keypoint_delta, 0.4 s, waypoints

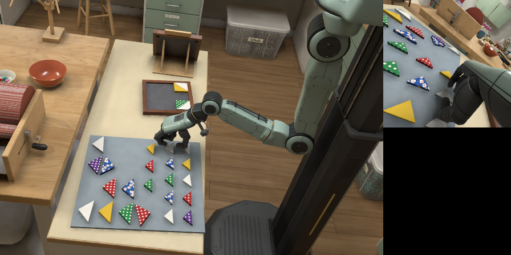R 65 1138 1095, 0 100 0, -100 0 9, 18, tips 22 30 128, 23 82 130, 8 53 90, -13 49 80. Base. Camera 1169, 9 68 73, 99 -13 0

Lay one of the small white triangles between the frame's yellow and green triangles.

R492519504495500500504499498t500500500i499499500m500500500r500500500 B500500500
